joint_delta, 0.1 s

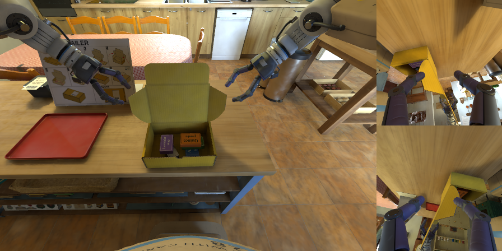R joints 114 21 -119 52 -52 60 -50, 535 -158 187, 0 62 -78, -98 -16 -12, 60, tips 0 -39 146, 0 38 147. L joints 118 34 -122 65 -50 56 -47, 519 228 188, 5 -62 -78, 99 -7 12, 60, tips 0 39 146, 0 -38 147. Torso joints 466. Base. Head 0 48. Camera 104 1 483, 66 0 -75, 0 -100 0

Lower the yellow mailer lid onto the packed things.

R468424410361597616432501t500500500i500500500 L460406413335574643402501t500500500i500500500 B500500500
